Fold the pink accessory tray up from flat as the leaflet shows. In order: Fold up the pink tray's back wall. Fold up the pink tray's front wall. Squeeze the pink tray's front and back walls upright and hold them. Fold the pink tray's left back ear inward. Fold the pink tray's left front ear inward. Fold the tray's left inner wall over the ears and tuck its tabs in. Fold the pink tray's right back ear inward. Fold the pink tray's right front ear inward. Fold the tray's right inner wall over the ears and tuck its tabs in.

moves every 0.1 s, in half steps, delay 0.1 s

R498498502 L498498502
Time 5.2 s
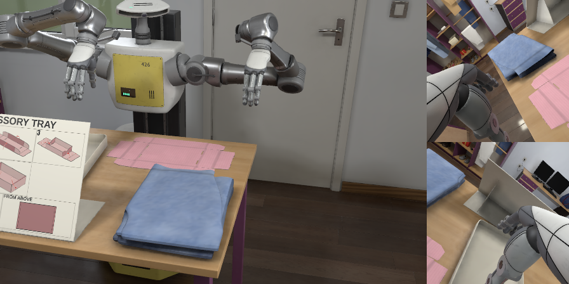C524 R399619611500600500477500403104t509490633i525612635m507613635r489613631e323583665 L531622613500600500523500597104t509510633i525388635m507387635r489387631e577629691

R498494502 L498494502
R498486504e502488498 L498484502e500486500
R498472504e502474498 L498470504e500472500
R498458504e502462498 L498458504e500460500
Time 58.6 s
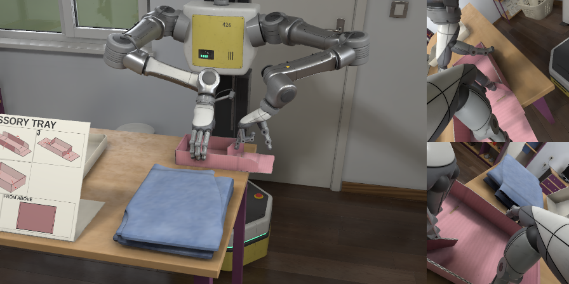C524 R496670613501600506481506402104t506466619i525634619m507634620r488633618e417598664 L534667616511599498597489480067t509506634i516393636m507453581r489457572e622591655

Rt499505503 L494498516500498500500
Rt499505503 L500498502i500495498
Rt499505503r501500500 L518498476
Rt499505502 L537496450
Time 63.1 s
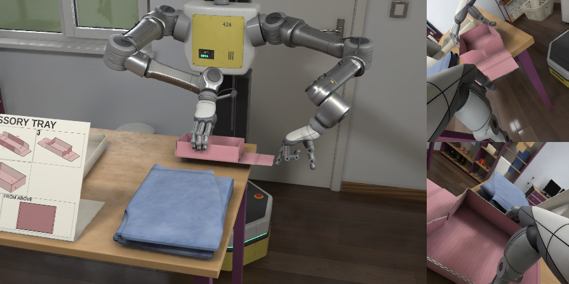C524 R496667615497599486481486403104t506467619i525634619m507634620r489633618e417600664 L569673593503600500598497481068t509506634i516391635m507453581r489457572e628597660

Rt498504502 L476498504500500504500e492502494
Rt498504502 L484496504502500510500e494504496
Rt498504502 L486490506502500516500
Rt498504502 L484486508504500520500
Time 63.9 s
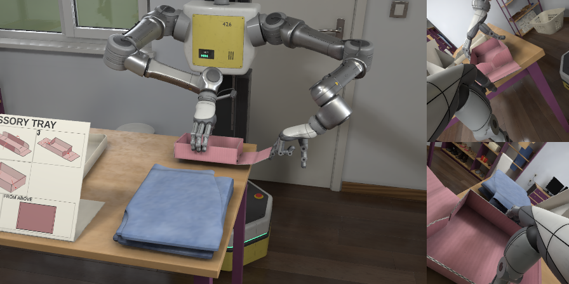C524 R496668614498600493481492402104t506466619i524634618m507634620r489633618e416600665 L560670595482598503596519481067t509506634i516393636m507453581r489457572e628600661

R498514492516502496500t498505503e504496498 L462488518504500524500i500494498
R498514494516500496500t498505503 L464490518504500524500t500499500i500499500
R498510496t498504502 L464492518504500524500t501496500i500506501
Rt498504502 L462488516504500524500t501493500i500510501e494522500
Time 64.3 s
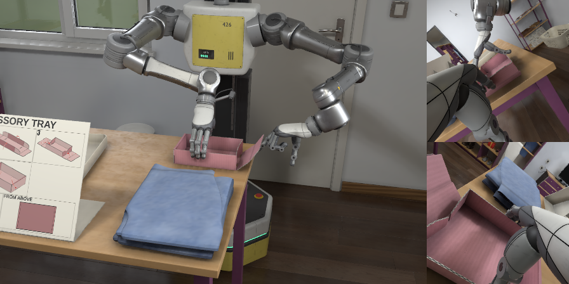C524 R496670613501600506481506402104t506466619i525635619m507634620r489633618e417598664 L552667599465593507592536482068t509505634i516389635m507453581r489457572e629605662

Rt498505502 L456486517504500522500t502491500i500510500
Rt498505503 L452482515504500520500t502490500i500509500e488532496
Rt498505503 L448480513504500516500t502490500i500509500e486540498
Rt498506503 L450480511502500512500t502490500i500509500e486526494
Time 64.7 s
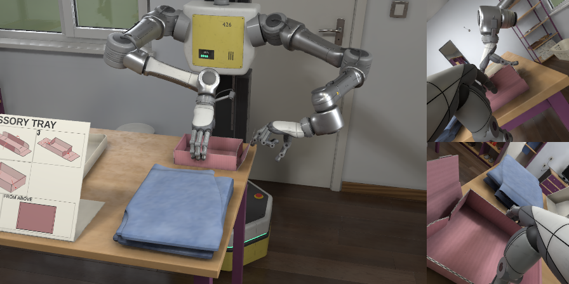C524 R496670613501600506481506402104t506466619i525634619m507634620r489632619e417598664 L543664602451587510585549483049t511494634i516405636m507453581r489457572e628611662

Rt498505503 L466484508t502490500i500509500e488512492
Rt498506503 L486492504t502490500i500509500
Rt498506503 L498498502t502491500i500510500
Rt498505503 Lt501492500i500510500
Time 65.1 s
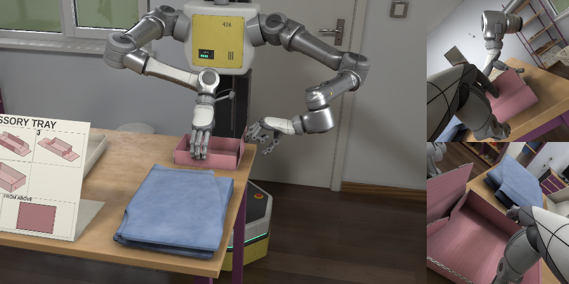C524 R496670613501600506481506402104t506466619i525634619m507634620r489632619e417598664 L537662603448585510583553483030t513481634i516418636m507453581r489457572e627612662

Rt498506503 Lt501493500i500506500
Rt498506503 Lt501497500
Rt498506503 Lt500498500i500506499m500500499r500500499
Rt498506503 Lt500493498i501512497m500500496r500500497
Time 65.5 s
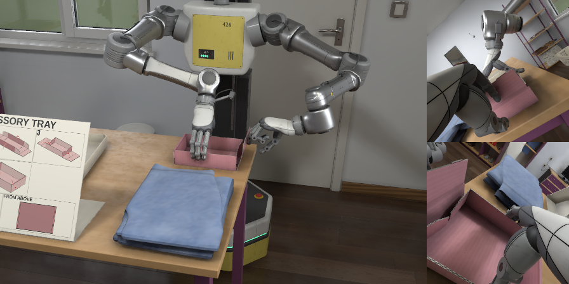C524 R496670613501600506481506402104t506466618i525634619m507634620r489632619e417598664 L537662603448585510583553483019t515474634i517425636m507453581r489457572e627612662

Rt498506503r500499500 Lt501486497i502517496r500500497
Rt498506503 Lt501485496i502514496m500500496r500500497
Rt498506504 Lt499504501i498491502m500500503r500500502
Rt498506504r501500500 Lt498509503m500500502
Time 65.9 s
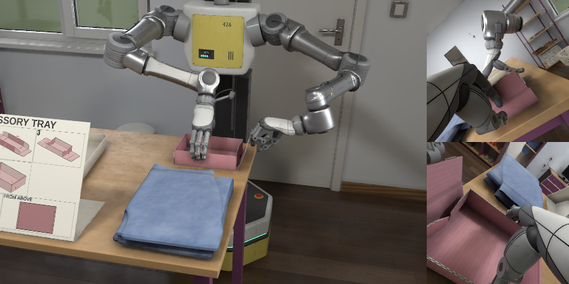C524 R496670613501600506481506402104t506466618i525634619m507634620r489632618e417598664 L537662603448585510583553483000t517461631i519443631m507453576r489457568e627612662

Rt498506503 Lm500500502
Rt498506503 Li499495501m500500501
Rt498506503
Rt498506503r500499500
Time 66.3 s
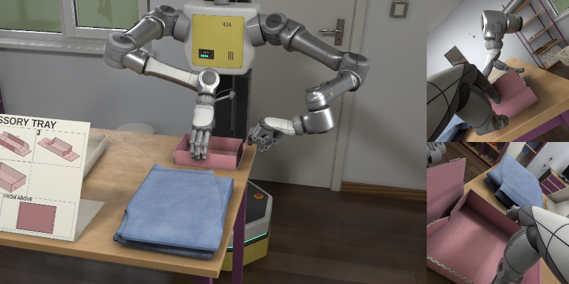C524 R496670613501600506481506402104t506466619i525634619m507634620r490633618e417598664 L537662603448585510583553483014t515471634i516429635m507453580r489457571e627612662

Rt498506503 L492494502
Rt498506503 L478488504500502502500i500499500
Rt498506504i500501500 L464484504500502504500
Rt498506504r499500500 L460488506
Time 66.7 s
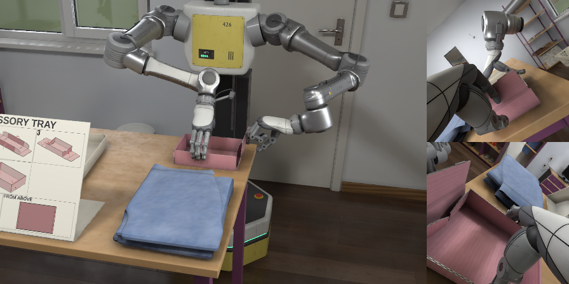C524 R496670613501600506481506402104t506466619i525635619m507634620r490633618e417598664 L533660604447584511582554483014t515471635i516429635m507453580r489457571e625612661

Rt499506503i500499500 L462492508500500500500
Rt499505503 L464498510500500496500
Rt499505503r501500500 L466502508498500490500e484488482
Rt499506503 L466506508496500482500i499495502e484478480
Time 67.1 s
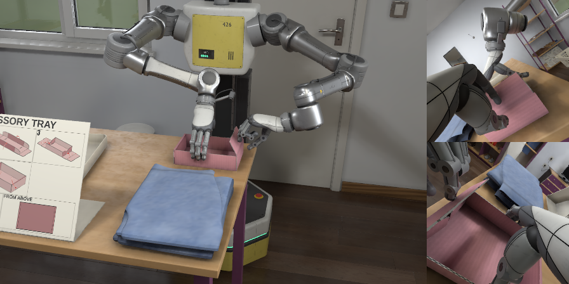C524 R496670613501600506481506402104t506466619i525634618m507634620r489633618e417598664 L526660605450586511584552483013t515471635i517432634m507453580r489457571e623611659

Rt499506503 L470510508494500476500i499494502e484468478
Rt499506503r499500500 L476512506494500468500
Rt499505503 L484512504494500464500i499497501
Rt499505503 L488512504492500462500i499498500
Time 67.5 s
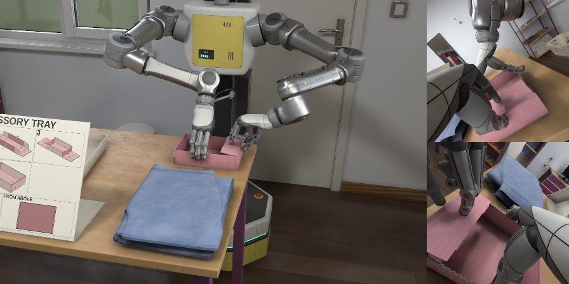C524 R496670613501600506481506402104t506466618i525634618m507634620r489633617e417598664 L522663606469595507593532481015t515471635i516426636m507453580r489457571e620603654

Rt499505503 L490514504492500462500i500499500
Rt499505503 L492514502492500460500i500500499
Rt499505503 L492514502492500460500t501496500i501506500e460460470
Rt499505503 L494516504492500462500t501494500i500502500e460460472
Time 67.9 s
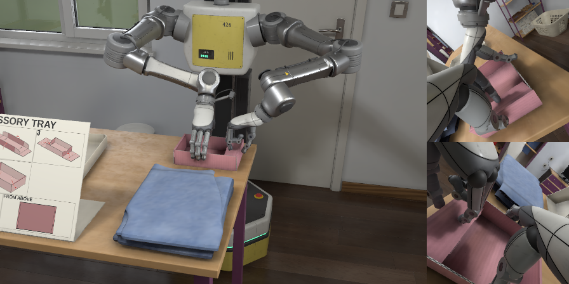C524 R496670613501600506481506402104t506466619i525634618m507634620r489633617e417598664 L522666606496600502598504479014t515470635i516427636m507453580r489457571e614594649

Rt499505503 L496518504492500464500
Rt499505503 L500518502492500468500t500499499i500502499
Rt499505502 L500514500494500474500t500494498i501511498m500500499r500500499
Rt499505502 L502512500496500480500t500494498m500500498r500500498
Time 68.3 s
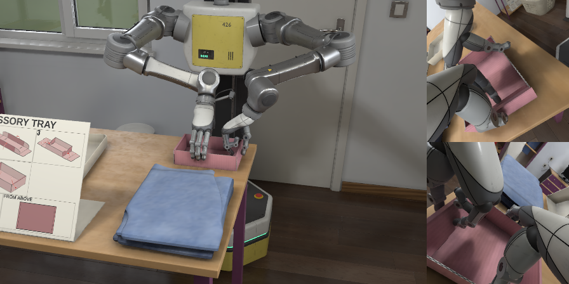C524 R496670613501600506481506402104t506466619i525635618m507634620r489633617e417598664 L522670606519598496596481480007t516465634i516431635m507453580r489457571e607589645

Rt499505503 L502508502498500488500t500495499m500500498
Rt499505503 L504508502t500496499i501506498m500500498r500500498
Rt499505503 Lt500494499i501507498
Rt499504502 Lt500494498m500500498r500499498
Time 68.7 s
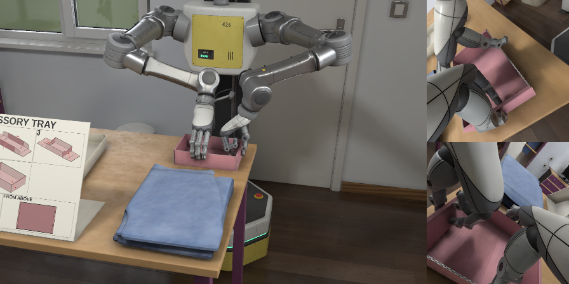C524 R496670613501600506481506402104t506467619i525635618m507634620r489633617e417598664 L522670606523597495595476480004t516464634i517434635m507453577r489457568e605588644

Rt499504502 L506506500t500494498i501507498
Rt499504502 L508506500500500502500t500493498i501508498
Rt499505503 L508506500500500506500t500492498i501510498m500500499r500500499
Rt499505503 L508504500502500508500t501491497i502511497
Rt499505503 L508506500502500508500t500490497i502512496m500500499
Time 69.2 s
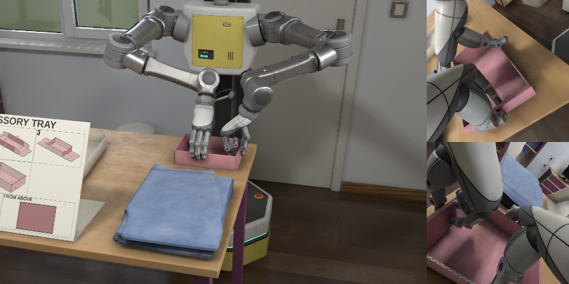C524 R496670613501600506481506402104t506466619i525635618m507634620r489633617e417598664 L523670606520598495596479480004t516463633i517434635m507453575r489456567e606589645

Rt499504502 L506506500502500508500t500489497i502513496m500500499r500500499
Rt499504502 L506504502502500506500t500489496i502514495
Rt499504502 Lt500488496i502514495m500500499
Rt499504503i499500501 Lt501487496i503516495m500500499r500500499
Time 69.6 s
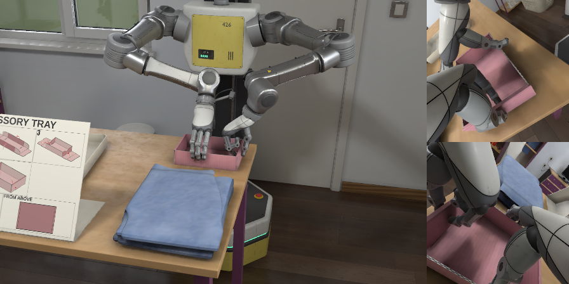C524 R496670613501600506481506402104t506466618i525635618m507634620r489634617e417598664 L523670605516599497597484480002t517462633i517434635m507452575r489456566e608590646

Rt499505503 Lt501486495i503517494m500500498
Rt499504503 Lt501485495i503518494
Rt499504502 Lt501484494i503519493r500499499
Rt499504502 Lt501483494i503520492
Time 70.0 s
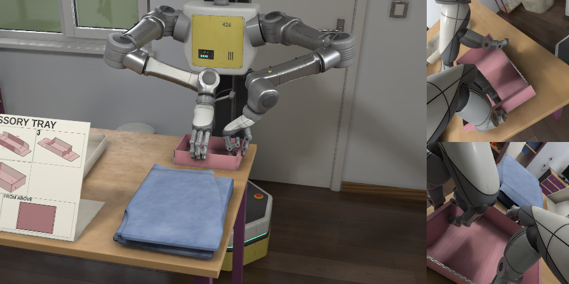C524 R496670613501600506481506402104t506466619i525636619m507634620r489634617e417598664 L523670605516599497597484480002t517462633i517435635m507452573r489456565e608590646

Rt499504502 Lt501482493i503520492m500500499
Rt499504502 Lt501481493i504521492r500500499
Rt499505502 Lt501480492i504521491
Rt499505503i500498500 Lt501478492i504523491m500500499
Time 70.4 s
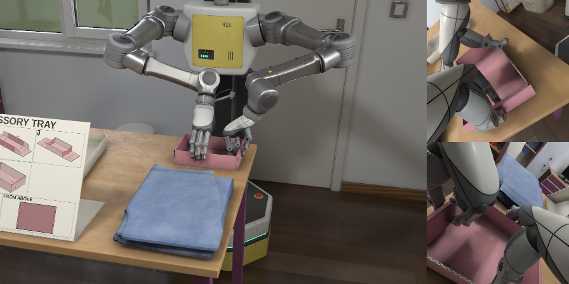C524 R496670613501600506481506402104t506466618i525636619m507634620r489633617e417598664 L523671605516599497597484480000t517461632i518437634m507452572r489455564e608590646

Rt499505503 Lt502478491i504522490r500500499
Rt499505503i500499500 Lt501478491
Rt499505503 Lt502477490i504521490m500500499
Rt499505503 Lt502475489i504522489r500499499
Rt499505503 Lt502474489i504524489
Rt499504503 L498502504502500504500t502473488i504525488m500499499
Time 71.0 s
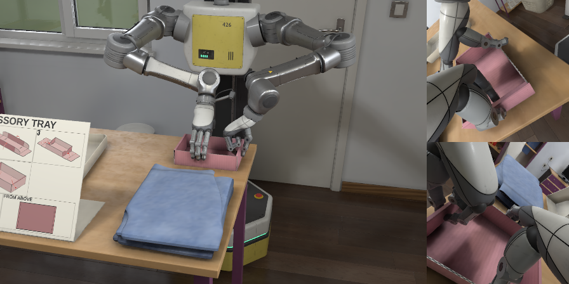C524 R496670613501600506481506402104t506466619i525635618m507634620r489634617e417598664 L524671605516599497597484480000t517458632i519441633m507452570r489454562e608590646

Rt499504502 L500506504504500516500t503473487i504526487
Rt499504502 L502512504506500526500t503471486i504527486r500500499
Rt499504502 L504516504504500524500t503470485i505527485m500500499
Rt499504502 L502522504502500514500t502477490i504521490
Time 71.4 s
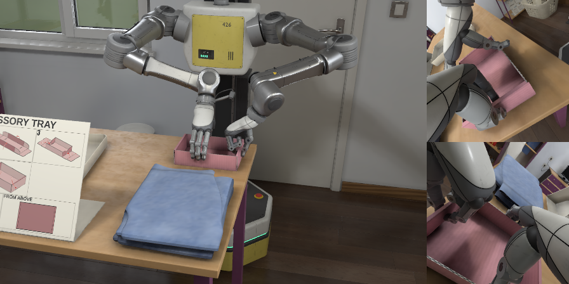C524 R496670613501600506481506402104t506466619i525635618m507634620r488634617e417598664 L524671605504600499598496480000t517458632i518442634m507451569r489454561e612594648

Rt499504502 L498524504t500492497i501508497
Rt499504502 L498524504t500501500i499500500m500500501r500500501
Rt499504502 Li500499500
Rt499504503 L500512502t500499500i500499500m500500502
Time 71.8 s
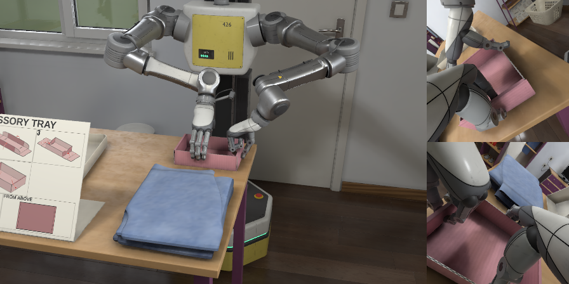C524 R496670613501600506481506402104t506466618i525635618m507634620r488634617e417598664 L524673605500600499598499480000t517460633i518441634m508451567r489454561e613596649

Rt499504503 Lt500499500i500499500
Rt499504502
Rt499504502
Rt498504502 Lm500500504
Rt499503502 L500508504t500500499i499498500
R498502502t500501500 L500498504t499505499i499493500m499501507r500501502
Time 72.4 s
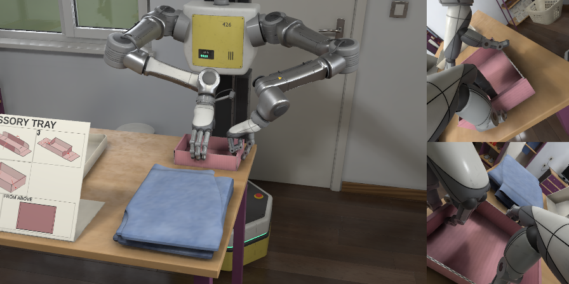C524 R496670613501600506481506402104t506466619i525635618m507634620r488634617e417598664 L524673605501600499598499480000t517461633i518439634m508451567r489454562e613596649

R498498502t500499500i500501500m500501500r500501500 L500486502t498512500i499488501m499500508r500502505
R498494502t500499499i500501499m500501499r500501499 L500474502t498511501i499489501m499501510r500502507e496486496
R498488502t500499499i500502498m500502498r500502498 L498464502m499502511e496480496
R498474504t500498499 L498452504t500502501i500497501m500501506r500501504e502476500
